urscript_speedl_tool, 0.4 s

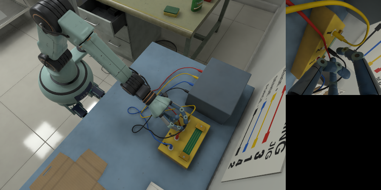R 109 670 236, 74 37 -55, 33 -93 -18, 26, tips 0 28 102, 16 7 148, -15 7 146. Base. Camera 744, -6 87 49, 100 6 0

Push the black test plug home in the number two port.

speedl(in_tool([0.002, 0.001, 0.001, 0.00, 0.00, 0.00]), a=5)
rq_move(213)
set_thumb([0.000, 0.000, -0.004])
set_index([-0.004, 0.000, -0.001])
set_middle([0.006, -0.001, 0.000])
set_base([0.000, 0.000, 0.000])
